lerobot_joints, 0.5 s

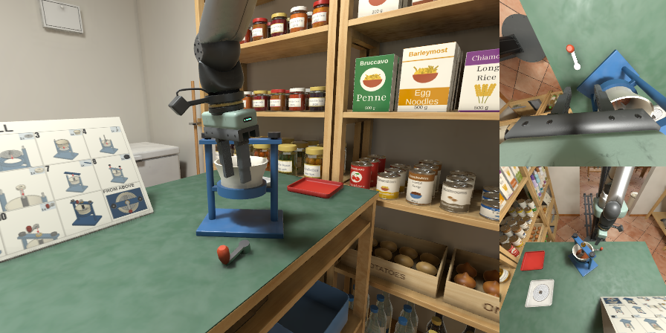R joints 1 27 -16 105 -1 48 85, 519 -147 163, -2 -14 -99, 99 -16 0, 44. Torso joints 579. Base. Camera 166 212 292, 65 -73 -22, -75 -66 -2
{"j1.pos": 1.1, "j2.pos": 27.1, "j3.pos": -15.7, "j4.pos": 104.9, "j5.pos": -1.4, "j6.pos": 48.0, "j7.pos": 84.9, "grip.pos": 40, "t1.pos": 578.5, "forward.pos": 0.0, "left.pos": 0.0, "turn_left.pos": 0.0}

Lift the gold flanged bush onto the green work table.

{"j1.pos": 8.0, "j2.pos": 29.5, "j3.pos": -17.5, "j4.pos": 84.4, "j5.pos": 6.7, "j6.pos": 67.6, "j7.pos": 87.4, "grip.pos": 40, "t1.pos": 578.5, "forward.pos": -0.2, "left.pos": 0.0, "turn_left.pos": 0.0}
